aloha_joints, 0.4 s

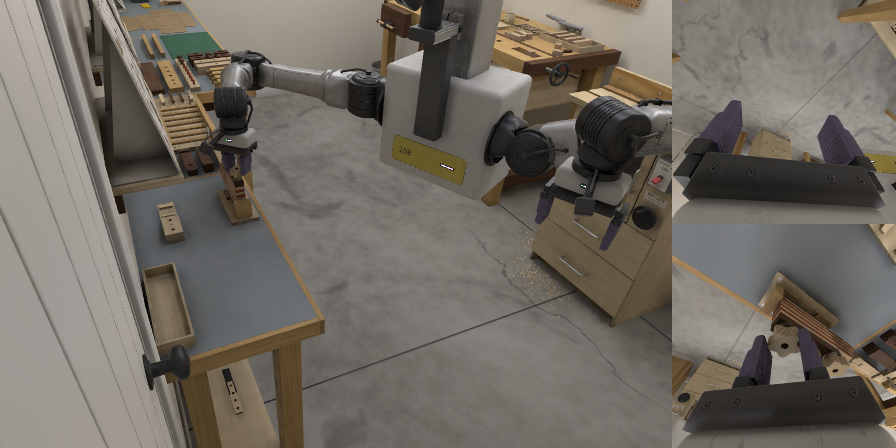R joints 91 79 -83 126 -85 96 -153, 386 -376 150, 0 1 -100, 35 -94 -1, 35. L joints 10 115 12 123 123 -94 35, 322 410 316, 0 0 -100, 0 -100 0, 94. Torso joints 355. Base. Camera 1080 531 784, -62 -52 -59, -65 76 2
[0.179, 1.999, 0.205, 2.148, 2.140, -1.647, 0.606, 1.00, 1.582, 1.371, -1.455, 2.199, -1.490, 1.667, -2.669, 0.38, 0.355, 0.000, 0.000, 0.000]

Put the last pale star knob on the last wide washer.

[0.180, 1.997, 0.203, 2.150, 2.138, -1.646, 0.607, 1.00, 1.556, 1.361, -1.433, 2.203, -1.502, 1.669, -1.738, 0.00, 0.356, 0.000, 0.000, 0.000]
